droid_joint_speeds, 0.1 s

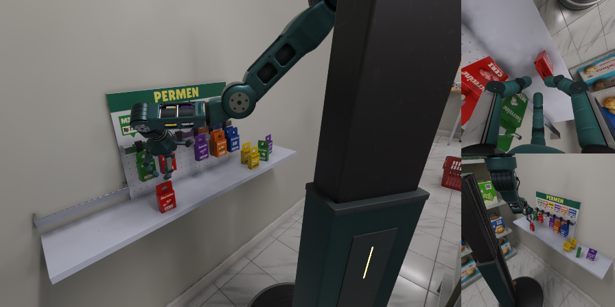R joints -81 38 51 -45 -99 -67, 253 478 150, 15 9 -98, -85 53 -8, 27, tips 0 -22 152, 19 11 152, -19 11 152. Torso joints 843. Base. Camera -480 385 508, 90 -19 -38, -22 -98 -3

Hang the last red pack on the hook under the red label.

[0.01, 0.00, -0.08, 0.00, 0.06, 0.07, 0.82, 0.000, 0.000, 0.000, 0.000, 0.000, 0.000, 0.000, 0.000, 0.000, 0.000, 0.000, 0.000, 0.00]
